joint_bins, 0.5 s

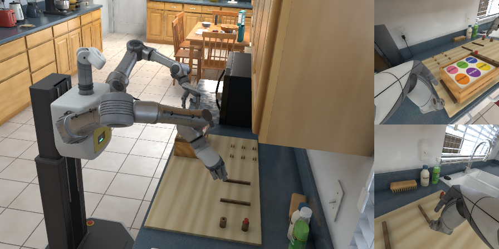R joints 119 62 -116 99 -105 63 -51, 695 -231 130, 34 24 -91, 57 -82 0, 12, tips 15 30 134, 16 71 135, 7 46 80, -11 43 71. L joints 55 112 -59 119 -56 38 -168, 480 327 139, -7 -41 -91, -99 17 0, 24, tips 14 -23 134, 16 -79 136, 7 -47 80, -11 -43 72. Torso joints 645. Base. Camera 706 -1369 907, -12 89 -45, 98 16 6

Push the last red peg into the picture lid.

105 148 123 81 135 91 67 30 128 128 128 128 128 128 128 128 128 128 128 128 128 128 128 128 128 128 128 59 128 128 128 128 128 128 128 128 128 128 128 128 128 128 128 128
